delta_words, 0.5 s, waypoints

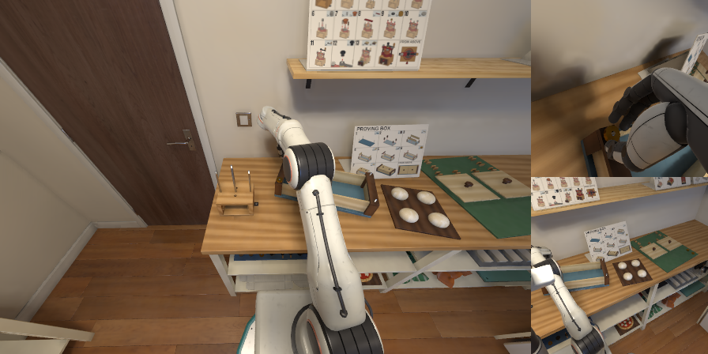R 121 599 792, 0 100 0, 87 0 49, 27, tips 20 42 176, 34 91 178, 8 90 178, -14 60 80, -31 59 72. Base. Head 0 44. Camera 1615, 0 70 72, 100 0 0

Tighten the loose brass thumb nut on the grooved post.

R near 2 ccw 41 open 2t501499500i499501500m501502500r500498510l501497510 B500500500
